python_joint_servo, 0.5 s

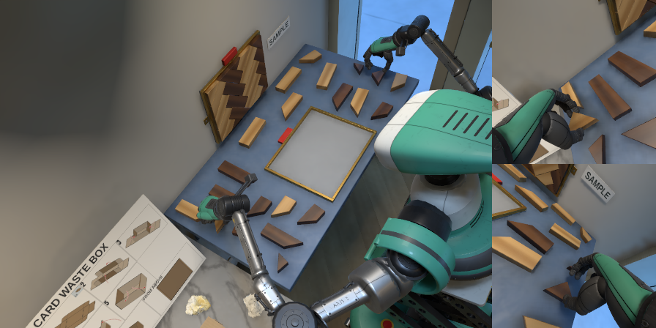R joints 13 57 38 108 68 -89 -7, 483 -499 856, 1 0 -100, 100 8 1, 39, tips 15 20 124, 24 74 125, 6 74 125, -10 40 66, -22 39 59. L joints 117 69 -94 105 70 -64 43, 617 296 856, 1 0 -100, -100 -2 -1, 29, tips 15 -25 124, 24 -70 125, 6 -69 125, -10 -40 60, -21 -40 54. Torso joints 113. Base. Camera 62 665 1990, 43 -41 -81, -81 -57 -14
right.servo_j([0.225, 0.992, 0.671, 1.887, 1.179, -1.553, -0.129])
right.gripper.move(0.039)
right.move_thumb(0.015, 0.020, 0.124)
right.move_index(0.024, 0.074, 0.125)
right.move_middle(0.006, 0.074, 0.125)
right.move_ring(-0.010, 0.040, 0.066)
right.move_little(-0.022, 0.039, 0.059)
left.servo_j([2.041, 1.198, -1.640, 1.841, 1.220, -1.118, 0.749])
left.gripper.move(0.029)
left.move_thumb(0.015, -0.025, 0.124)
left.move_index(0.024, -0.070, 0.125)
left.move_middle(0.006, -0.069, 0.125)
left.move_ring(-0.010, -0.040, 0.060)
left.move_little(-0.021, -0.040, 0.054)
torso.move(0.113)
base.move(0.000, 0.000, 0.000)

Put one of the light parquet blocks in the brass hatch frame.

right.servo_j([0.224, 0.992, 0.668, 1.886, 1.178, -1.551, -0.130])
right.move_index(0.024, 0.073, 0.125)
right.move_ring(-0.010, 0.041, 0.066)
right.move_little(-0.021, 0.040, 0.060)
left.servo_j([2.089, 0.898, -1.656, 1.899, 1.085, -1.442, 1.353])
left.gripper.move(0.015)
left.move_thumb(0.016, -0.040, 0.120)
left.move_index(0.023, -0.062, 0.123)
left.move_middle(0.006, -0.062, 0.123)
left.move_ring(-0.010, -0.042, 0.056)
left.move_little(-0.022, -0.042, 0.051)
